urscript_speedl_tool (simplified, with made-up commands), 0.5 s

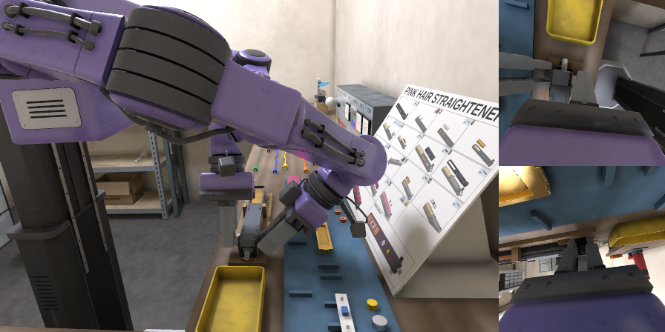R 12 313 504, -70 71 8, -11 0 -99, 20. L -58 310 513, -4 94 -34, -99 0 11, 0. Base. Camera 348, -2 32 95, 100 7 0

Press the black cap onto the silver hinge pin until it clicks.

right: speedl(in_tool([0.002, 0.000, -0.037, -0.01, 0.02, -0.04]), a=5)
right: rq_move(201)
left: speedl(in_tool([0.001, 0.016, -0.035, 0.00, 0.00, 0.00]), a=5)
left: rq_move(255)
set_base([0.000, 0.000, 0.000])
